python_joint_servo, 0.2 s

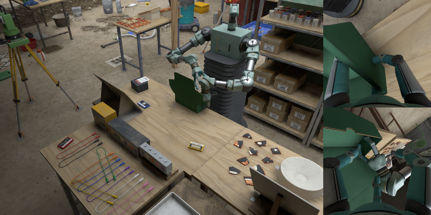R joints 51 36 -66 133 62 -67 18, 422 33 942, 36 75 -56, -16 64 75, 96, tips 0 -56 147, 48 28 146, -48 28 146. L joints 66 28 -77 91 105 -112 3, 514 132 813, 0 0 -100, 7 100 0, 37, tips 0 -5 133, 27 -25 147, -29 -24 147. Torso joints 360. Base. Camera 1852 1063 2030, -55 -58 -60, -70 71 -4
right.servo_j([0.884, 0.622, -1.153, 2.322, 1.086, -1.176, 0.315])
right.gripper.move(0.096)
right.move_thumb(0.000, -0.056, 0.147)
right.move_index(0.048, 0.028, 0.146)
right.move_middle(-0.048, 0.028, 0.146)
left.servo_j([1.149, 0.489, -1.339, 1.597, 1.836, -1.949, 0.052])
left.gripper.move(0.037)
left.move_thumb(0.000, -0.005, 0.133)
left.move_index(0.027, -0.025, 0.147)
left.move_middle(-0.029, -0.024, 0.147)
torso.move(0.360)
base.move(0.000, 0.000, 0.000)

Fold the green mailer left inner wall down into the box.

right.servo_j([0.754, 0.519, -1.163, 2.328, 0.792, -1.155, 0.234])
right.move_thumb(0.000, -0.057, 0.147)
right.move_index(0.049, 0.028, 0.146)
right.move_middle(-0.049, 0.028, 0.146)
left.servo_j([1.128, 0.480, -1.338, 1.580, 1.805, -1.932, 0.035])
left.gripper.move(0.034)
left.move_thumb(0.000, -0.020, 0.117)
left.move_index(0.026, -0.013, 0.146)
left.move_middle(-0.025, -0.010, 0.145)
